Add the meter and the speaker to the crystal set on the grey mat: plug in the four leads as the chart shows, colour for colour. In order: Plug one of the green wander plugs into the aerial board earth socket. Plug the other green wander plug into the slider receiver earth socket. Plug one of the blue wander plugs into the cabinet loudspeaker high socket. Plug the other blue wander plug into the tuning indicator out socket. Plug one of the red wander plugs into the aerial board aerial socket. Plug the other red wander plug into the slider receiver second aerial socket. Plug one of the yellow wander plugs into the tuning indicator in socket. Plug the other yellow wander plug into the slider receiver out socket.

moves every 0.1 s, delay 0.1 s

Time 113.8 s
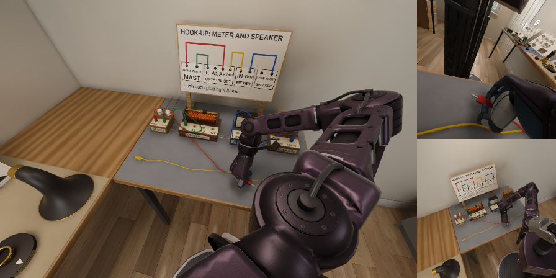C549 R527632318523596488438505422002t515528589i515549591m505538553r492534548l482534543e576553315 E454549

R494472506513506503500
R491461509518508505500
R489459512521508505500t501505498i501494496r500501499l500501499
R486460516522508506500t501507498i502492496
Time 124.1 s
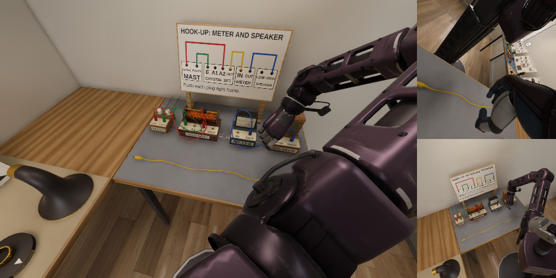C549 R545600333486598513446503416013t514521591i514558592m505536562r492533555l482533550e574511301 E454549

R525530483492484481500
R523535485493484480500
R520539487494484481500
R516542488495485482500e492527527
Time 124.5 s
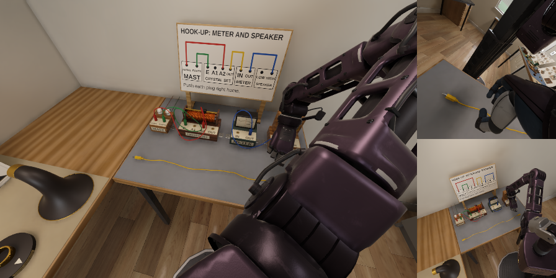C549 R554611327507600503465505406013t514521591i514558592m505536562r492533555l482533550e569514309 E454549

R512538490496488485500
R508529493498492489500
R504517496499495494500
hold
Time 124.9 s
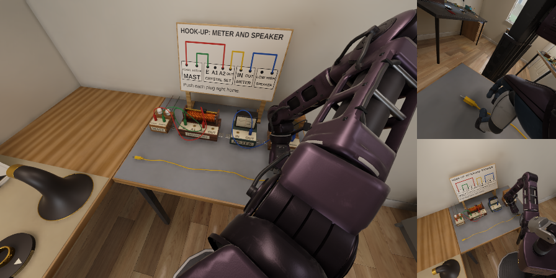C549 R559625323525597500481505402013t514521591i514558592m505536562r492533555l482533550e567524318 E454549

R499501499
hold
hold
R504506495
R509512491500500499500
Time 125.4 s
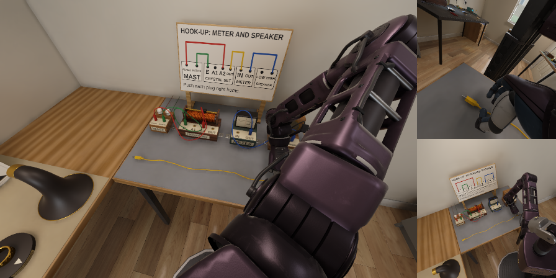C549 R560626323526597501482505402013t514521591i514558592m505536562r492533555l482533550e567526319 E454549

R511517490
R510519491
R506519494
R502517497
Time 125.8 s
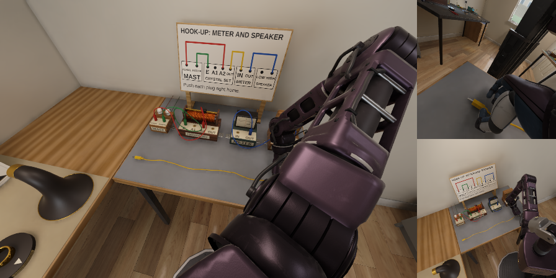C549 R564634319527596500482505402013t514521591i514558592m505536562r492533555l482533550e568531320 E454549

R499513499
R499510500
R499507500
hold
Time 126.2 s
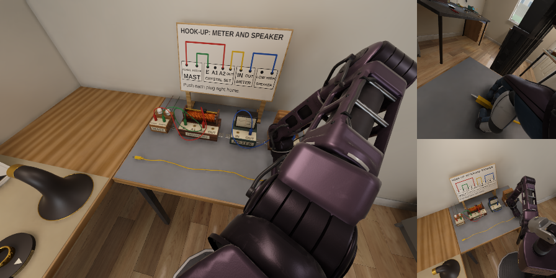C549 R564638319527596500482505402013t514521591i514558591m505536562r492533555l482533550e568535321 E454549

R499502500
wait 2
Rt500505500i500496502
Ri500496501
hold
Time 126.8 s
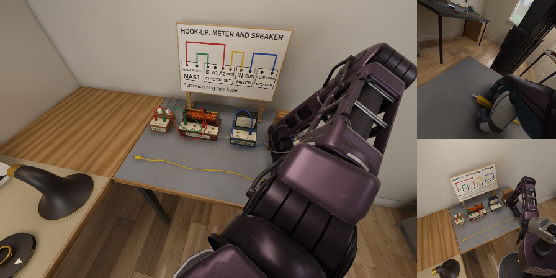C549 R564639319527596500482505402012t514522591i514557591m505536562r492533555l482533550e568536321 E454549

Ri500496501
Rt500501500i500496501
Rt500502500i500496501
Rt500497500i500496501
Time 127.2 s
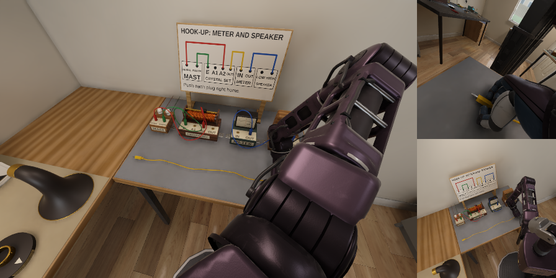C549 R564639319527596500482505402006t514526591i515552591m505536562r492533555l482533550e568536322 E454549

Rt500498500i500499501
Rt501504498i501496498m500500499r500500499l500500499
Rt501511495i501492495m500500497r500500498l500500498
R500501501t501514493i502488493r500500497
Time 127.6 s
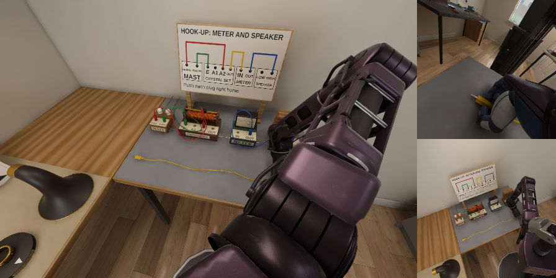C549 R564639319527596500482505402005t514525590i515550591m505536562r492533555l482533550e568536322 E454549

R499497500t501512495i502490496m500500497l500500498
R499492499m500500497r500500498l500500498
R499487499t503507497i498494498r500500498
R499484499t502504499i498497499m500500497r500500498l501501498
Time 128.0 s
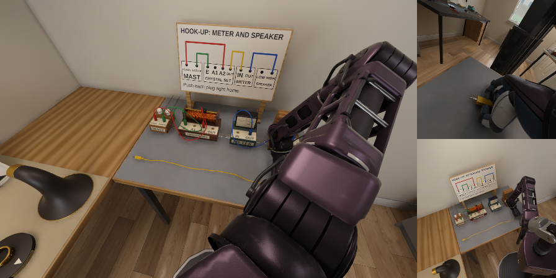C549 R564637319527596501482505402001t513528590i517548590m505536557r492533552l482533547e568533321 E454549

R499485499t502504498r500500498
R499488499m500500498r500500498l500500498
R500493500m500500498r500500498l500500498
R500497500t501507497i501495498m500501498r500501498
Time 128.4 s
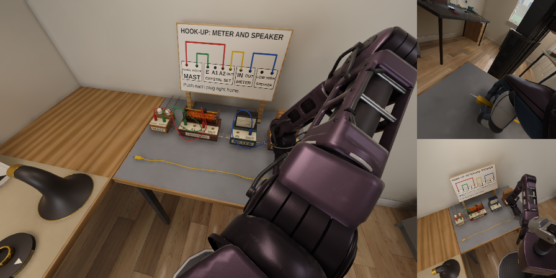C549 R564632319527596501482506402002t515527590i515548591m505536555r492533550l482534545e567529320 E454549

hold
hold
R495484504501506501500
R491467509502513503500
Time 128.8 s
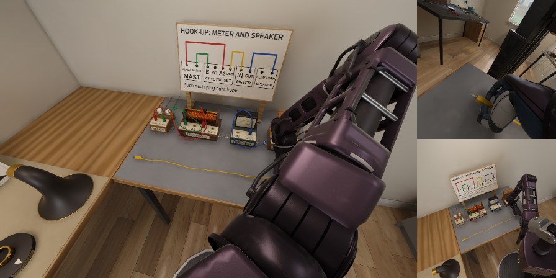C549 R564631319527596501482505402002t515528590i516548591m505537553r492534548l482534543e567528320 E454549

R488456514505518505500t501507497i501494498r500501499l500501499
R485455516507521507500t501509496i501493497
R483458518510521508500t501510495i501492496
R482464520512520508500t502512494i502491495r499501500
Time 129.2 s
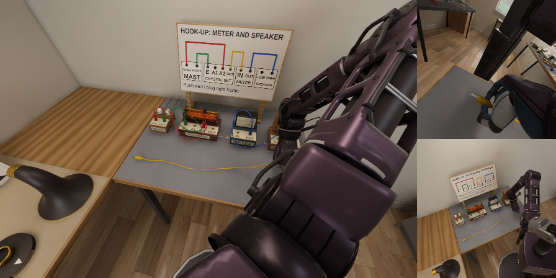C549 R560616324521598501460510409002t515528590i516548591m505537553r492535547l482535543e567516313 E454549

R481470521514519508500t502513494i502489495
R479475521515518509500t502514493i502488494
R479479521517516509500i501488493
R479482521518515509500t503513493
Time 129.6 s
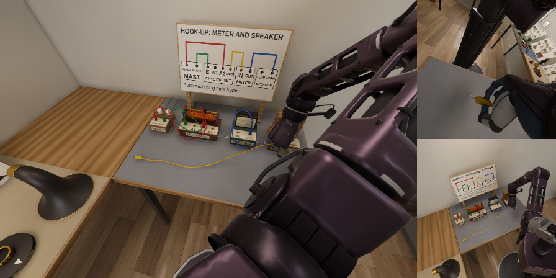C549 R552603333512598515436519426001t514529590i518548591m505537553r491536547l482535543e569507303 E454549

R480485521519515509500
R479488520520514510500
R480491520520513509500
R480493519521513509500
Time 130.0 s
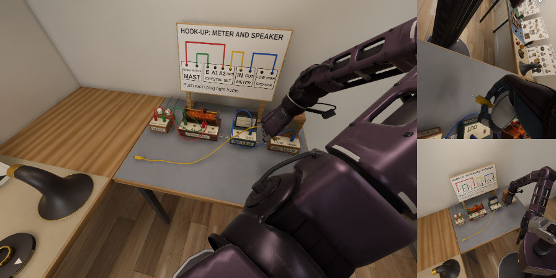C549 R544597343505592538420527447001t514529590i515548591m505537553r491536547l482535543e573505294 E454549

R481496518521512509500
R480498518521512509500
R481500517521512509500
R481502517521512509500
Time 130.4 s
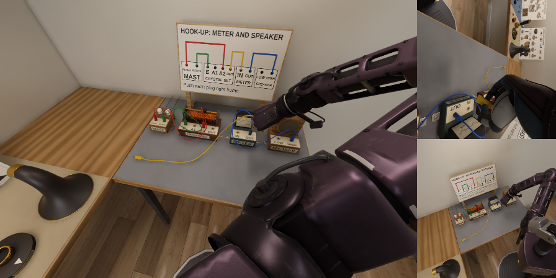C549 R537595351504578562409528470001t514529590i515548591m505537553r491536547l482535543e578508290 E454549

R482504516521512508500
R483507515521512508500
R484509514521513508500
R485512513521514509500e510546518
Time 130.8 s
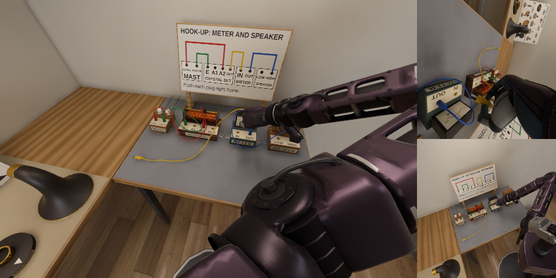C549 R530596359508558581403522494001t515529590i515548591m505537553r491536547l482535543e584519291 E454549

R485515512520514509500e503546525
R486518511519514508500e496546531
R490520514516512507500
R494520516512510505500
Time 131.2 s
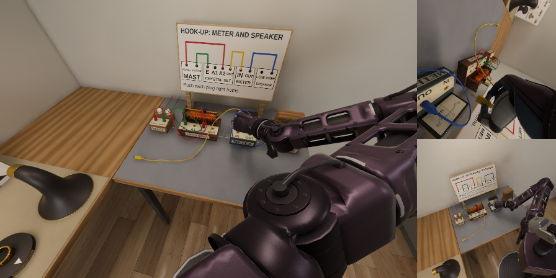C549 R525601364519536591402508517001t515529590i515548591m505537553r491536547l482535543e586537300 E454549

R499518520508506503500
R502515522504504502500
R504510518t502511494i502490495r500501499
R503506512t502510495i502492496
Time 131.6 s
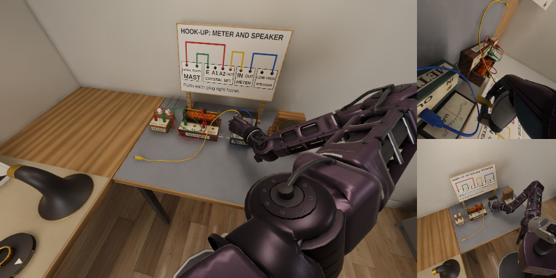C549 R525608372526526593404500527001t515529590i515548591m505537553r491536547l482535543e581547310 E454549

R501502506t502506498i501495498m500501499
hold
Rt501506497
hold
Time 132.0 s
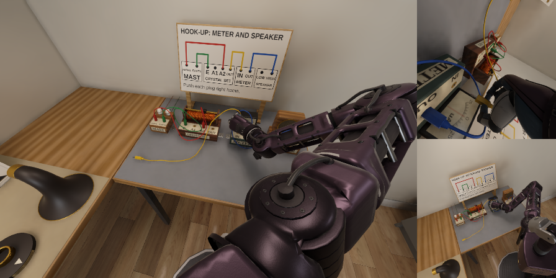C549 R526610376527526593404500528002t515528591i516548591m505538552r491536547l482535542e580548311 E454549

R500500499
hold
hold
hold
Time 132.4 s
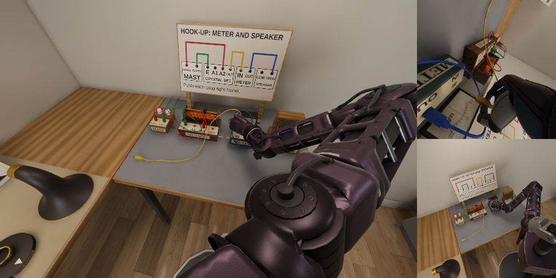C549 R526610375527526593404500528003t515528591i516548591m505538552r491536547l482535542e580548311 E454549

R499506500501500501500
R500512500502500502500
R500515500
R500515500501500501500
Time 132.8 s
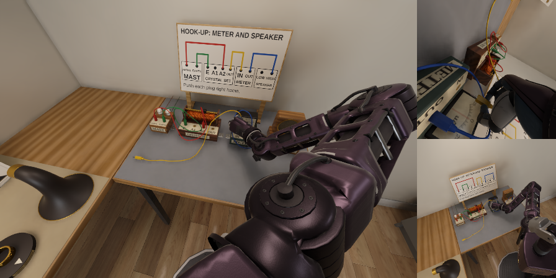C549 R527613376526525593404498528003t515528591i516548591m505538552r491536547l482535542e579549313 E454549

R499513499
R499510499
R499507499
R499506500
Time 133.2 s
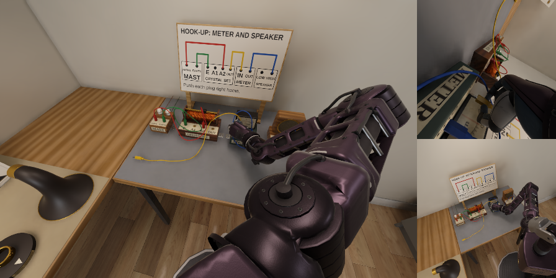C549 R527618375526525593404497528003t515528591i516548591m505538552r491536547l482535542e576552316 E454549

R499504500
R499503499
R499501499
hold
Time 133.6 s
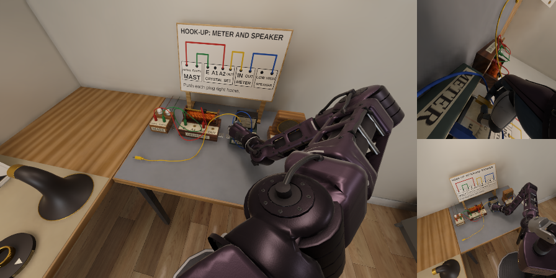C549 R527619376526525593404497528003t515528591i516548591m505538552r491536547l482535542e575552317 E454549

hold
R500500500500500501500t501510495i502491495m500499501
R501500500t501511495
R501502499500500501500i501490495
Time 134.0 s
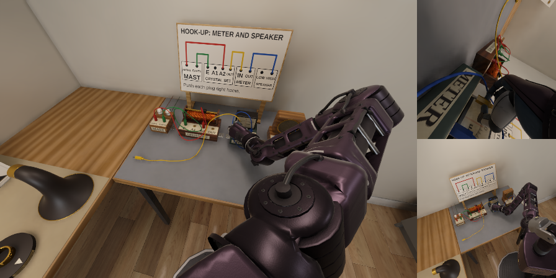C549 R527619376526525593404496528002t515528590i517548591m505538553r491536547l482535542e575553317 E454549

R501504499500500501500t501513493i500488493
R500505499501500502500t502515492i502486492
R500505500t503517490i503485490
R500506500500500501500t503519488i503483488
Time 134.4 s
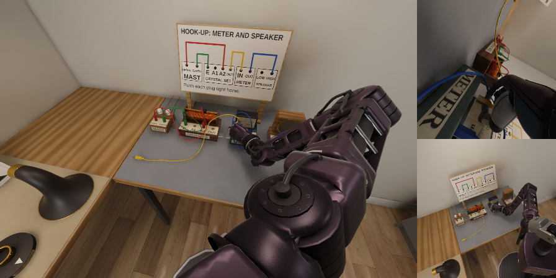C549 R527620376526525593404494528001t513529590i516548591m505537553r491536547l482535542e574553318 E454549

R500505500t504521487i504481487
R500505499500500501500t504521486i504481486
R501506499
R501507500500500501500
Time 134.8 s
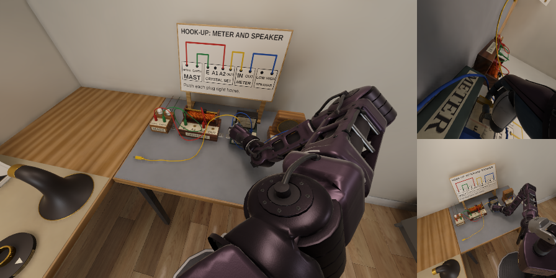C549 R527621376525525593404492528000t512530589i516548591m505537553r491536547l482535542e574554319 E454549

R501508500
R501509499500500501500
R501509499
R501508500
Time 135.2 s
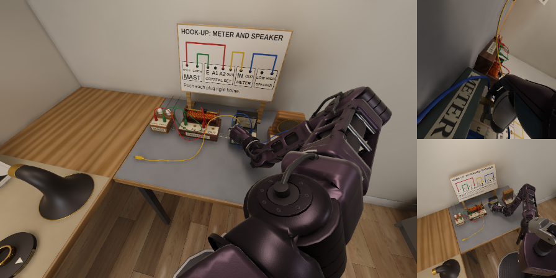C549 R527623376525525594405489528000t511531589i516548591m505537553r491536547l482535542e573555320 E454549

hold
hold
R501502499t506517490i504482488r500500501l500500501
R501500499t505507497i502492495m500499504r500499503
R500499498t503495501i499504500m500498506r500498506l501498504
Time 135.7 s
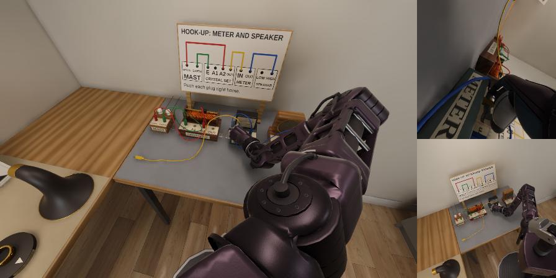C549 R527623376525525594405489528000t511531589i515549591m505537553r491536547l482535543e573555320 E454549

R500499497t503490502i499509500m500499507r500498507l501498506
R499499497t502489502i498509500m500500505
Rt501493501i498507500m500501504
Rt500498500i499502500r500500501l500500502
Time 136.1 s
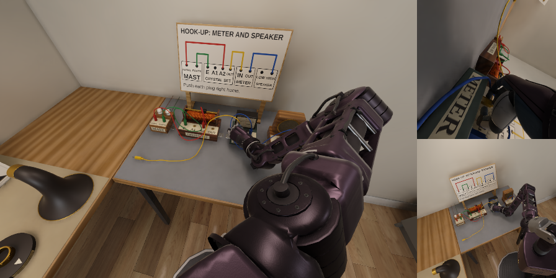C549 R527623375525526593405490528011t514523591i515557591m505536561r491534554l482533548e573555319 E454549

Ri500499500
hold
R498498497
R496495492
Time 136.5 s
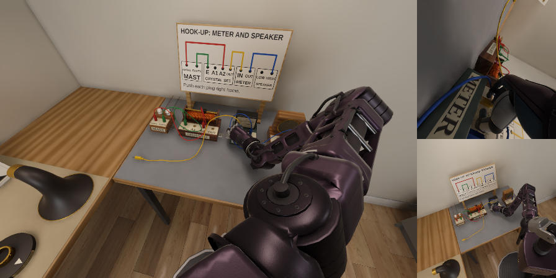C549 R527623375525525594404490528014t514521591i514558591m505537563r491534555l482533550e573555319 E454549

R493492484501500501500
R491489477
R488485475498501503500
R484480479495502505500
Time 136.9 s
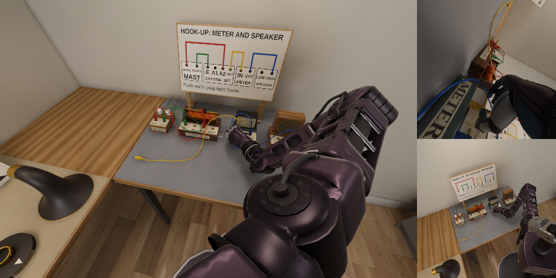C549 R525619368524525594405489528014t514521591i514558591m505537563r491534555l482533550e574554318 E454549

R479476487491504510500
R475475497487507514500
R471479503485508516500
R468485505484509517500
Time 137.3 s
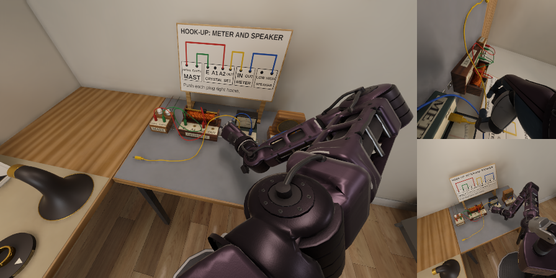C549 R515610364526545585411478539014t514521591i514558591m505537563r491534555l482533550e576551316 E454549

R465490504484509518500
R463493503484510518500
R462495502484510517500
R460496500484510517500
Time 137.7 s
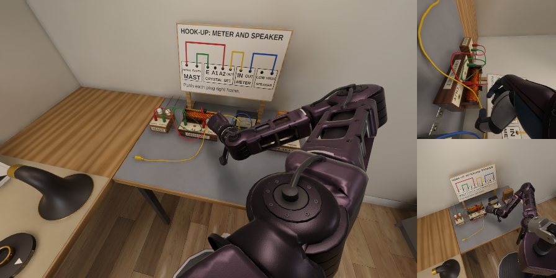C549 R503608365523566571422469554014t514521591i514558591m505537563r491534555l482533550e572553320 E454549

R459497499484511517500
R457498497484512517500
R459499496485511514500
R466500495488510511500e469500518
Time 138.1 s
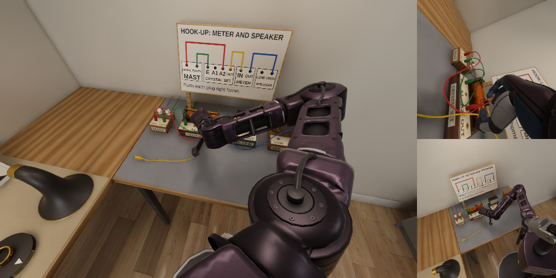C549 R486608364515585551440467573014t514521591i514558591m505537563r491534555l482533550e560557329 E454549

R471500495490508510500e469485517
R472499495492508510500
R466499493490511511500
R459501490487514512500
